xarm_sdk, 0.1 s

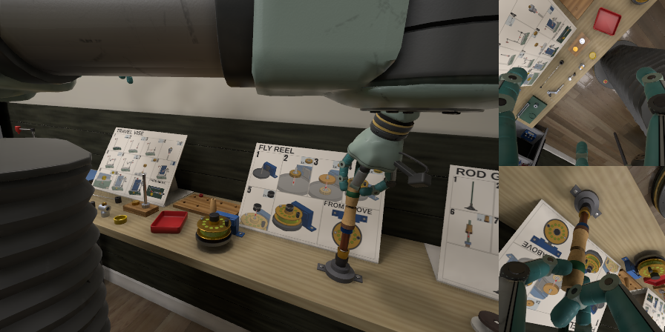R 602 -414 220, 29 32 -90, -57 82 11, 25, tips 0 -22 137, -18 -10 95, -15 12 148. L 373 255 458, 0 0 -100, 0 -100 0, 142, tips 0 82 147, 71 -41 147, -71 -41 147. Base. Camera 102 -532 378, 75 62 -24, 65 -76 5
right.set_servo_cartesian([601.7, -414.1, 219.7, 173.0, 24.8, -148.1])
right.set_gripper_position(150)
right.move_thumb(0.0, -21.9, 136.8)
right.move_index(-18.1, -10.5, 94.7)
right.move_middle(-14.8, 11.7, 148.4)
left.set_servo_cartesian([372.9, 255.0, 457.9, 180.0, 0.1, 0.1])
left.set_gripper_position(850)
left.move_thumb(0.0, 82.0, 146.6)
left.move_index(71.1, -41.1, 146.5)
left.move_middle(-71.1, -41.0, 146.5)
base.move(0.0, 0.0, 0.0)

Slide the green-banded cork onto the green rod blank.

right.set_servo_cartesian([601.8, -412.0, 212.7, 173.0, 24.8, -147.9])
right.set_gripper_position(62)
right.move_thumb(0.0, -16.7, 134.2)
right.move_index(-18.2, -10.5, 94.7)
right.move_middle(-12.2, 7.3, 146.9)
left.set_servo_cartesian([372.7, 255.4, 457.6, 179.9, 0.1, 0.1])
base.move(-0.2, 0.2, 0.0)
